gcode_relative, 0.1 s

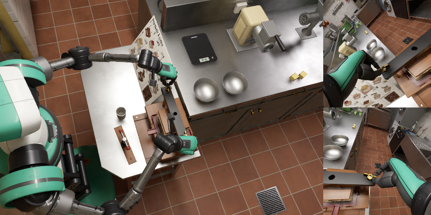R 595 -142 297, 13 31 -94, 94 -35 1, 0, tips 16 40 125, 17 56 126, 6 45 63, -10 43 56, -22 42 51. L 605 145 299, 3 -2 -100, -99 15 -3, 0, tips 15 -40 125, 16 -55 126, 6 -45 63, -10 -43 56, -22 -42 51. Base. Camera 287 -432 1424, 20 37 -90, 95 -30 9

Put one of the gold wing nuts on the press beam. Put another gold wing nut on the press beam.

T1 G91 G1 X-0.8 Y0.9 Z0.0 A-1.0 B-0.8 C0.7 S0.0
T1 M100 (thumb) -0.1 -2.5 0.6
T1 M100 (index) -0.1 3.2 0.6
T2 G91 G1 X-1.0 Y-0.1 Z0.0 A-0.6 B-0.9 C0.0 S0.1
T2 M100 (thumb) -0.5 3.0 0.5
T2 M100 (index) -0.1 -2.6 0.5
